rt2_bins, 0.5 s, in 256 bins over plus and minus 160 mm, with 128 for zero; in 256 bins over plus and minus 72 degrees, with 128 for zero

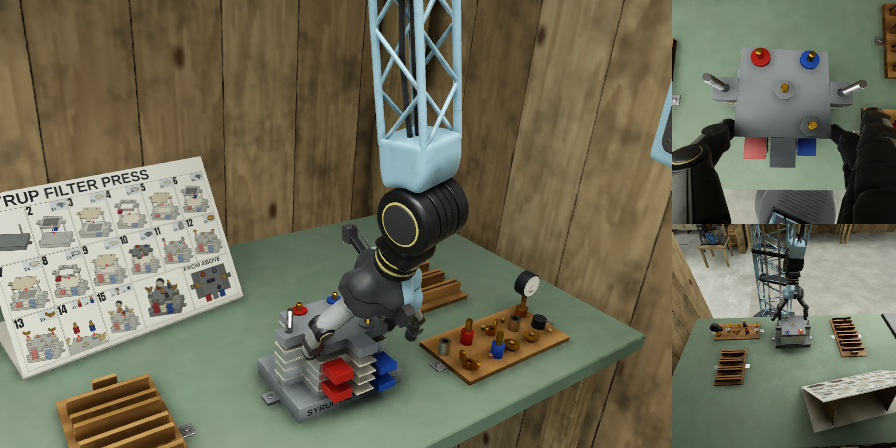R 506 372 975, 42 15 -90, 38 -92 2, 120, tips 0 -74 176, 30 107 171, 0 70 179, -30 95 176. Base. Camera -208 553 1481, 90 -18 -40, -17 -98 6

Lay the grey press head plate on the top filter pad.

0 128 128 124 128 128 128 79 128 128 128 128 128 128 128 128 128 128 128 128 128 128 128
